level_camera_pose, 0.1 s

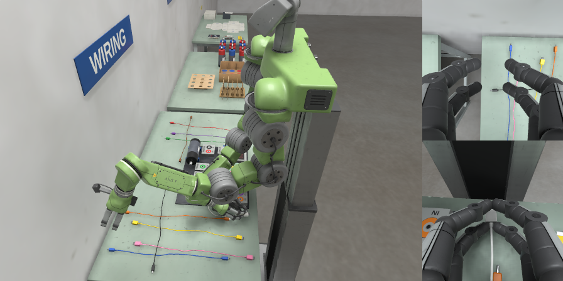R 145 1075 910, 87 50 1, 1 0 -100, 0, tips 18 -7 146, 18 6 147, -18 8 147, -18 -13 148. L -331 802 651, -41 91 3, 8 0 100, 29, tips 18 23 147, 18 -23 147, -18 -23 147, -18 23 147. Base. Camera 1925, 0 59 81, 100 0 0
R536769477587550501501500400000t500500500i500500500m500500500r500500500 L417701413459591503508500600029t500500500i500500500m500500500r500500500 B500500500

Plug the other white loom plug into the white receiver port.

R536766478585552496495499400000t500502499i500496498m500494497r500508497
